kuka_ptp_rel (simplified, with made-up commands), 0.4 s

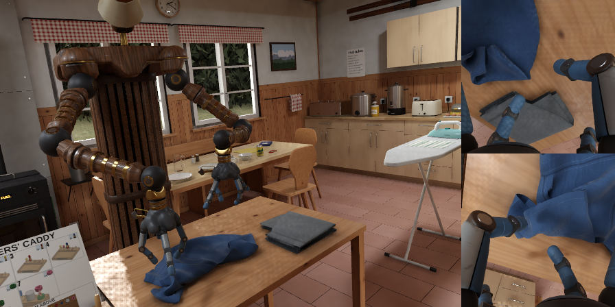R joints 34 64 -100 71 68 -73 -33, 757 -201 929, 1 0 -100, 25 97 0, 53, tips 0 -36 179, 145 0 158, 0 36 179, -146 0 158. L joints 61 49 -101 111 48 -96 68, 561 200 978, 0 0 -100, -97 -26 0, 70, tips 0 45 179, 146 0 158, 0 -45 179, -140 0 163. Torso joints 571. Base. Camera 1796 -564 1481, -82 53 -20, 56 82 -10

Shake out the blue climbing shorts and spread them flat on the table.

R: PTP_REL {A1 9.41, A2 0.65, A3 -3.67, A4 13.98, A5 -2.61, A6 -2.55, A7 9.52}
R: GRIP(55.0)
L: PTP_REL {A1 -0.02, A2 -0.02, A3 -0.01, A4 -0.15, A5 -0.01, A6 0.10, A7 -0.08}
L: GRIP(70.0)
